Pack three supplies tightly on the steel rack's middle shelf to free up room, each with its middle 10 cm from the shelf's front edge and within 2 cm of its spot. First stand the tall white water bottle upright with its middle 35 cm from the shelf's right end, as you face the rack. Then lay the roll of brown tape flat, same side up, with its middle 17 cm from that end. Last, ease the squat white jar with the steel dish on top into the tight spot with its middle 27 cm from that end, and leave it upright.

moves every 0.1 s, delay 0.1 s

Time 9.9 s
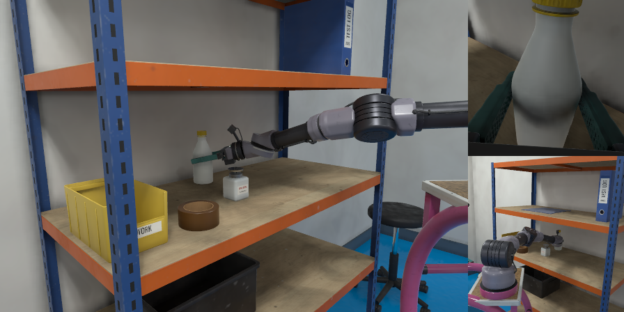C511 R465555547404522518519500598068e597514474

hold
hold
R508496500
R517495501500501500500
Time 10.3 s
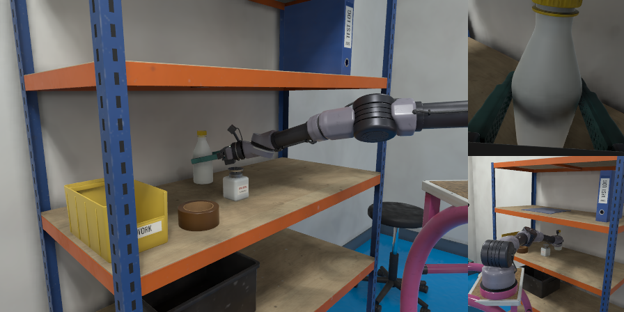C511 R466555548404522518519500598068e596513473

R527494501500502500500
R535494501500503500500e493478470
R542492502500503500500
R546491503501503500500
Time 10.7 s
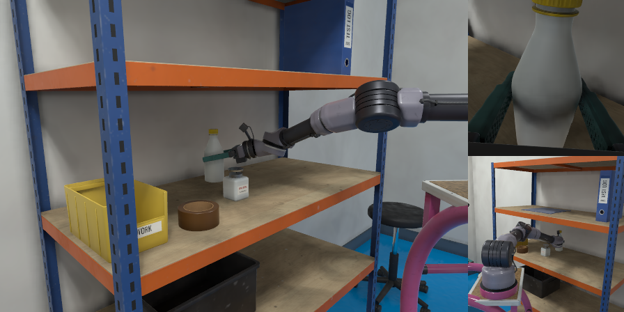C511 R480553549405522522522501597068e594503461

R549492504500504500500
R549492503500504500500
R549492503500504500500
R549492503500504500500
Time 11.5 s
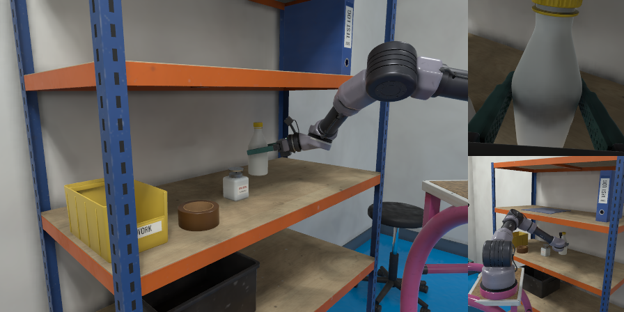C511 R522548552408523532533500594068e595483450

R550494504500504500500
R550495504500504500500
R549496504500504500500
R549498504500504500500
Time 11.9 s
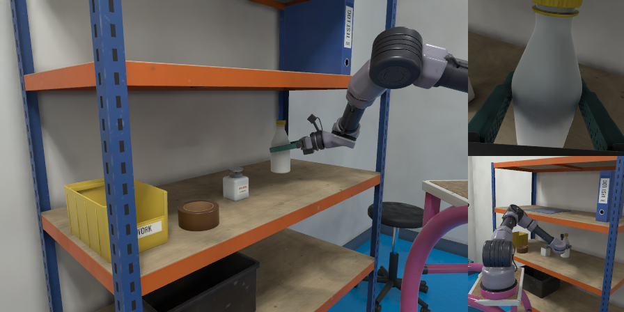C511 R543547554410523537539501592068e597476451

R550500505501504500500
R550502505501504500500e504494514
R548506504500503500500e503498517
R545511504500503500500
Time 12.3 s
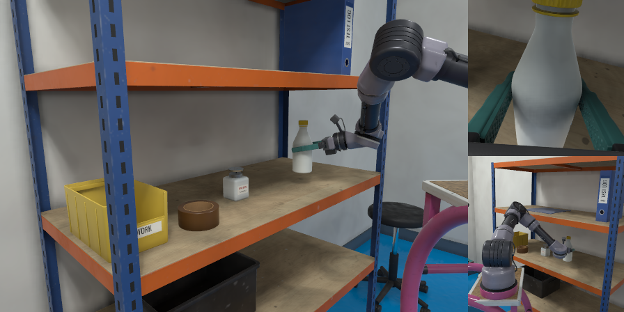C511 R563549555412523542543500590068e599472456

R536516503500503500500
R527519502
R516519501500501500500
R509516500
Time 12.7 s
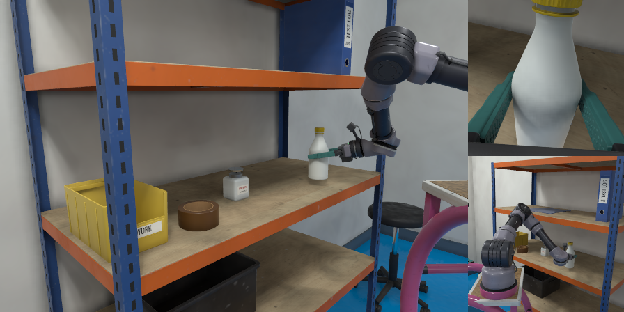C511 R575558557414522545546500589068e599476464

R503511499
R502507499500500500512
R501503499
hold
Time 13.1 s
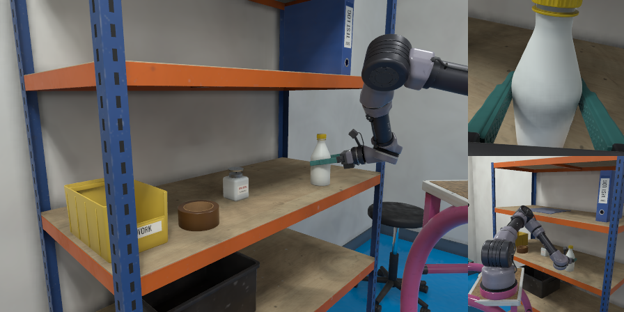C511 R576561557414522545546500589068e599479466

hold
hold
hold
hold
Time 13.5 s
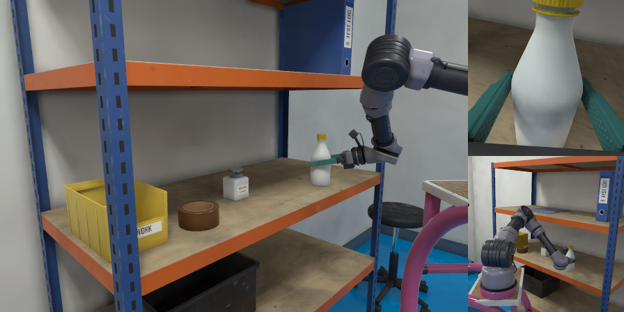C511 R576561557414522545546500589080e599479466

hold
hold
hold
R500499499
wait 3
R508497495
R517495490
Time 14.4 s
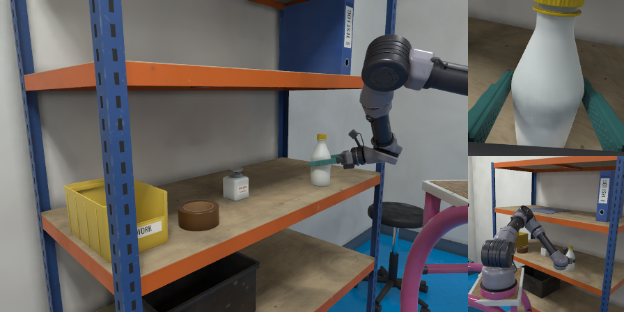C511 R577561556414523545546500589080e599478466

R526493486
R532491483
R539489479
R542489476500500500494e512482517
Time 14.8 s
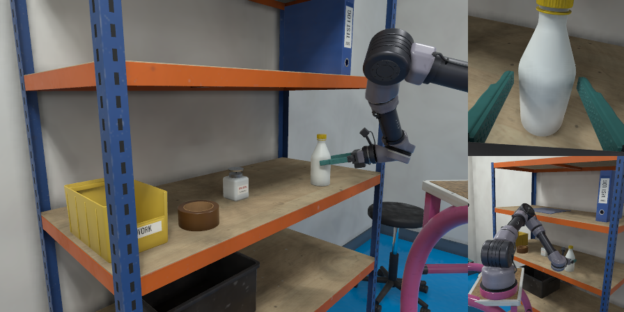C511 R588558550414522545547500588080e602472470

R535491477499498500500e511486517
R522494479498495499500
R500499478497493498500
R481502477496492496500
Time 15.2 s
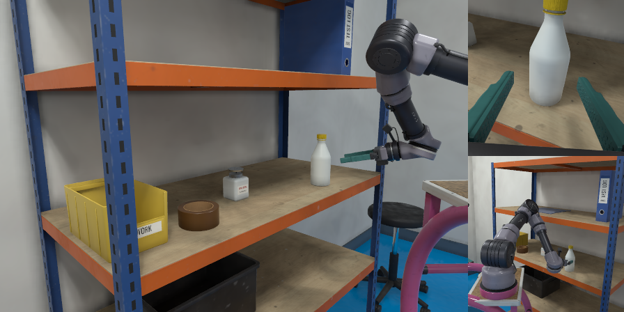C511 R600555541412524541543501590074e605467474

R464504473496492495494
R456504469496493493500
R454504467496495492494e488505429
R453503467496497492500e493505428
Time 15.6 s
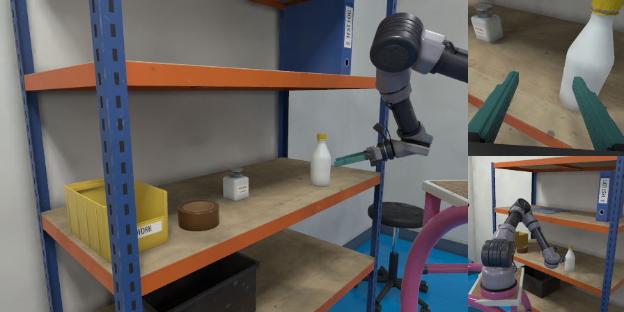C511 R585557529411534530533504594062e600468450

R453502468497498493494e498504433
R454502468497498493500e503503438
R455502468497499492494
R455502468498499492500
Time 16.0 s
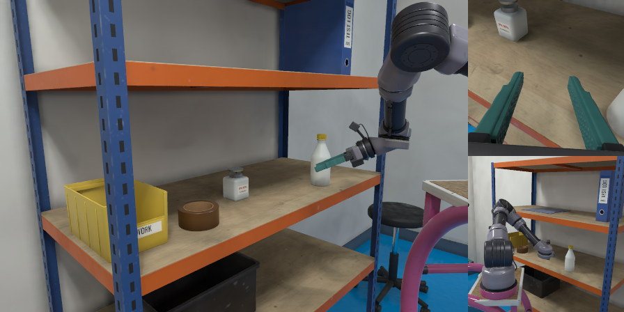C511 R565559516414546524530506595050e601469424

R455502468498499493496
R455502468498499493500e510503462
R455502468498499493500e510504467
R455501467498500493500e509502472
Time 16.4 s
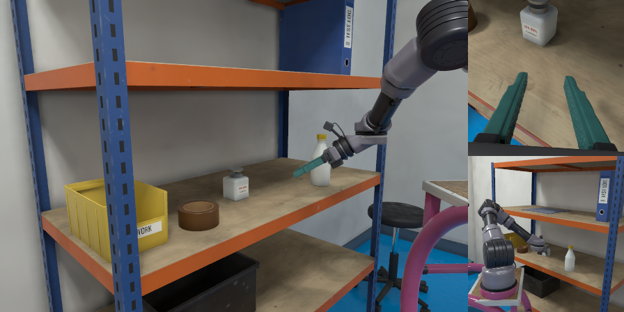C511 R545560502420556521529505596046e605470407

R456501467498500492500e508500478
R456501467498500492500e507500484
R456501467498500493500
R457501467498500493500
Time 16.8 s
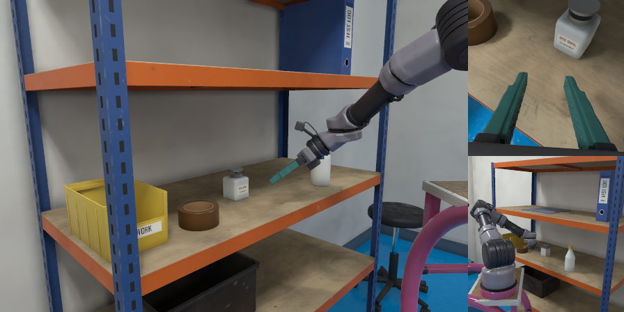C511 R523562486427566519529505596046e608470400

R457501466499500493500
R458501465499501494500e499502500
R458502464499501494500e497505501
R459502464500501493500e495510503
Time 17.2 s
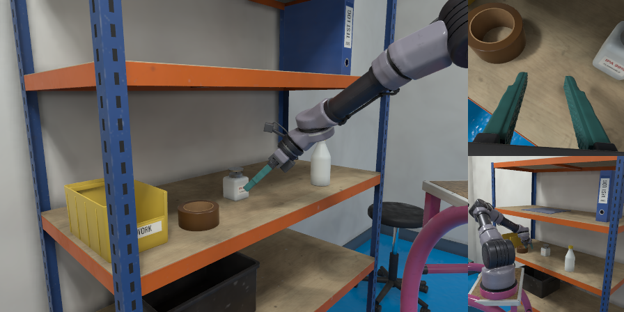C511 R506563473434573518530504595046e608470400

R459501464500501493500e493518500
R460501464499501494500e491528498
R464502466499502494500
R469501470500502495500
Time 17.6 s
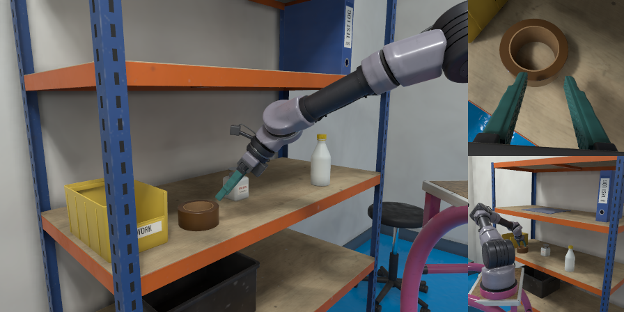C511 R487564456443580519532501595046e604481400

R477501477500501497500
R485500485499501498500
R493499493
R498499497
